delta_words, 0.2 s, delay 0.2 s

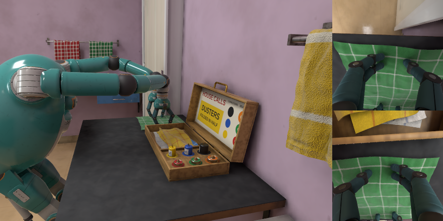R -16 390 1195, -1 100 0, -97 0 -25, 41, tips 0 -44 145, 12 14 146, -12 15 146. L -61 393 1375, -2 100 0, 97 2 23, 42, tips 0 44 146, 12 -15 147, -12 -15 146. Base. Camera 413, 0 25 97, 100 -2 0

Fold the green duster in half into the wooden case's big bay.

R left 1 down 6 open 1t500500500i500500500m500500500 L down 6 open 1t500500500i500500500m500500500 B500500500
